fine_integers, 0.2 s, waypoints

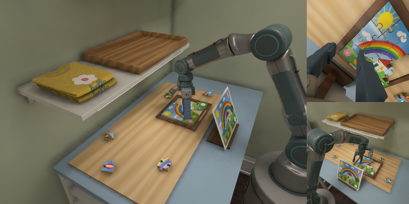R 548 40 66, -15 4 -99, 68 -72 -13, 57. Base. Camera 45 783 694, 60 -59 -54, -71 -70 -1
54824,3977,6616,-28292,-11240,1999,5708,0,0,0

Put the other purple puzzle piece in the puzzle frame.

52572,10990,7204,-26125,-14422,1209,5708,-9,-14,-1
